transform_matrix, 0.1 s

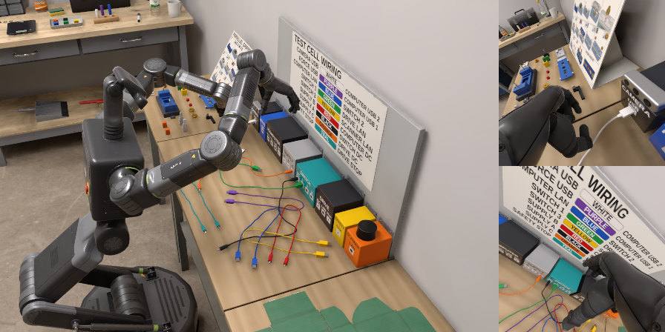R 593 -119 374, 0 0 -100, 100 0 0, 93, tips 15 -12 123, 19 106 124, 4 86 124, -13 93 123, -28 99 105. L 586 357 87, 30 0 -95, 0 -100 0, 12, tips 17 -28 107, 17 -66 108, 6 -43 74, -10 -40 66, -21 -39 59. Base. Camera -3 -1412 1183, 29 75 -59, 93 -36 0
right matrix: 0.001 1.000 -0.002 0.593 1.000 -0.001 -0.001 -0.119 -0.001 -0.002 -1.000 0.374; gripper: 0.093; thumb: 0.015 -0.012 0.123; index: 0.019 0.106 0.124; middle: 0.004 0.086 0.124; ring: -0.013 0.093 0.123; little: -0.028 0.099 0.105
left matrix: 0.952 -0.003 0.305 0.586 -0.004 -1.000 0.003 0.357 0.305 -0.004 -0.952 0.087; gripper: 0.012; thumb: 0.017 -0.028 0.107; index: 0.017 -0.066 0.108; middle: 0.006 -0.043 0.074; ring: -0.010 -0.040 0.066; little: -0.021 -0.039 0.059
base: 0.000 0.000 0.000

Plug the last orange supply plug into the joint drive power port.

right gripper: 0.071; index: 0.016 0.106 0.124; middle: 0.006 0.044 0.077; ring: -0.011 0.039 0.073; little: -0.021 0.037 0.076
left matrix: 0.953 -0.003 0.304 0.586 -0.004 -1.000 0.003 0.356 0.304 -0.004 -0.953 0.087; middle: 0.007 -0.044 0.075; little: -0.021 -0.039 0.060
